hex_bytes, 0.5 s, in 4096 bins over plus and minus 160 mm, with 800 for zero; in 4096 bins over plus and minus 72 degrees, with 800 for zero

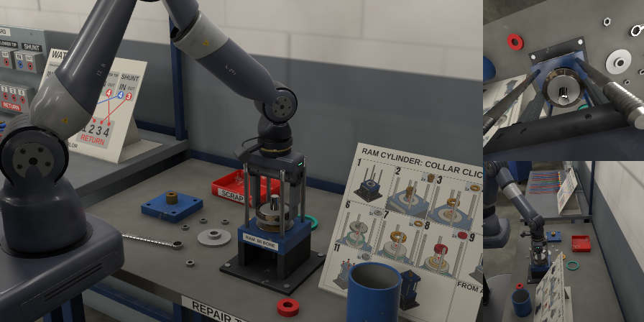R 60 526 1091, 0 100 0, -83 0 56, 79. Base. Camera 665, -1 36 93, 100 2 0

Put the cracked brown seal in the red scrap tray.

8037F672E8008008006BD800800800
